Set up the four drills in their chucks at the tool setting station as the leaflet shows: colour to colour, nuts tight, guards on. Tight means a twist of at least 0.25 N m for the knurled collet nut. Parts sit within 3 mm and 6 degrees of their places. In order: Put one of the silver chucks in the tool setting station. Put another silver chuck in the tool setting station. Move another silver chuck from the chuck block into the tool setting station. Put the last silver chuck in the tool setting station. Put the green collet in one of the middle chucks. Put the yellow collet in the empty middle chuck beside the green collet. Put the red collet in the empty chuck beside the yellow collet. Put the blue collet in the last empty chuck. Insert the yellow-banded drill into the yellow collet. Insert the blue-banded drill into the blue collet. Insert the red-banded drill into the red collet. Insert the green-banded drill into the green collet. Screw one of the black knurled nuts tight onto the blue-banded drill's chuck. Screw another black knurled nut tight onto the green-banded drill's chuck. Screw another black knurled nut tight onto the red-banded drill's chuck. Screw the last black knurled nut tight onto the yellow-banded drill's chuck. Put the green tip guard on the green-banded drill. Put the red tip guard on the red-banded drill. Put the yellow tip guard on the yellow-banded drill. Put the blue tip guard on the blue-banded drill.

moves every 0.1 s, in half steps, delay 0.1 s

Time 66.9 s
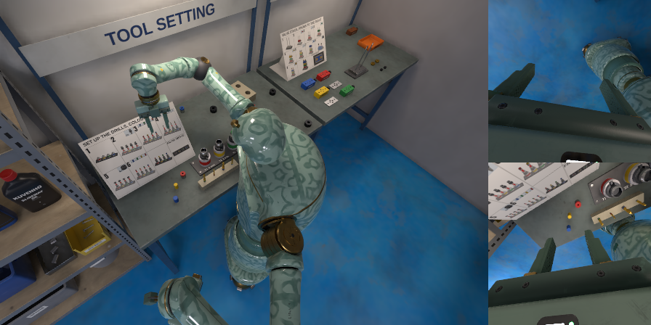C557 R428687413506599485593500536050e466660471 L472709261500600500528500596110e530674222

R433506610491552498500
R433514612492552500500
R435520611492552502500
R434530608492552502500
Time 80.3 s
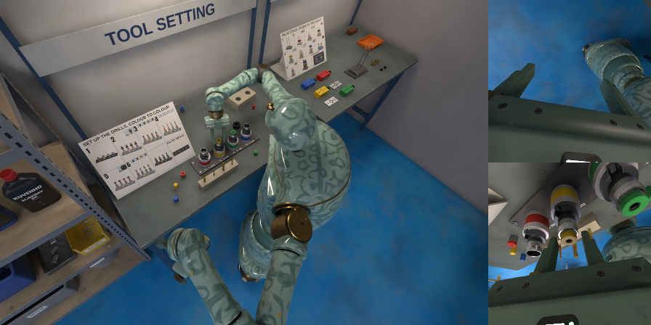C557 R486738436510590458597500524040e536687504 L473709290500600500552500585110e519674237

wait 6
R502484500
R497470496500500500510
R473462479506496501500
R446464456513492503500
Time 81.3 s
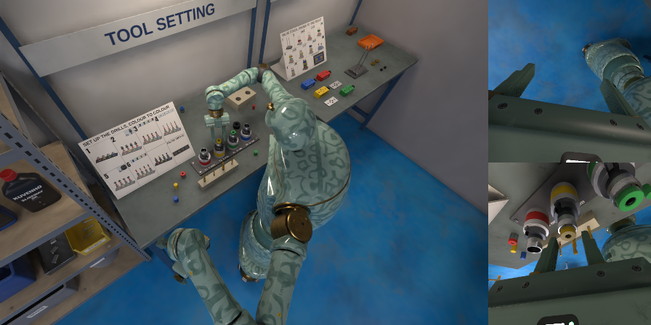C557 R486735436510590458597501524044e536686504 L473709290500600500552500585110e519674237

R421480437520488506500
R407498425522486508500
R402512422524484509500
R405522424525484511500
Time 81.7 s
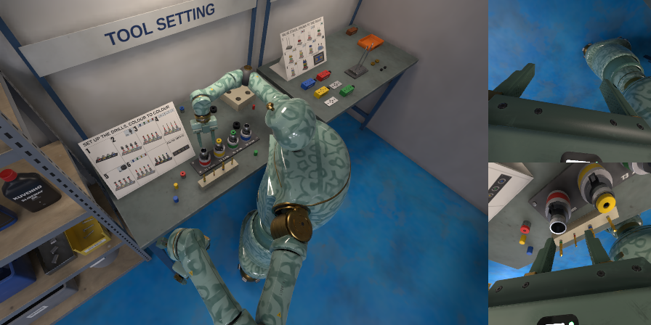C557 R469730423510595470595500533050e513683492 L473709290500600500552500585110e519674237

R408540429525484511500
R413558436525484513500
R433576451521486514500
R454586467517488511500
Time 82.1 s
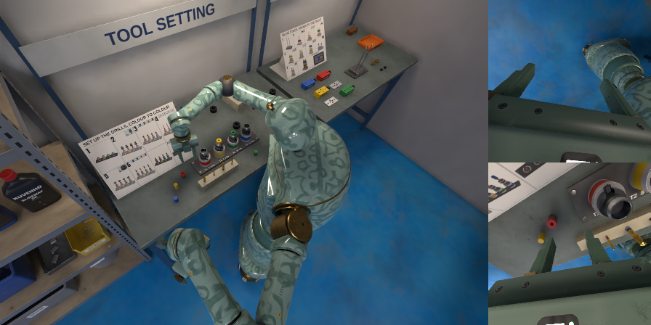C557 R449739408506599490590499544050e492681469 L473709290500600500552500585110e519674237

R476576484512492508500
R491556496506496507500
R498528502
R500508502500500502500
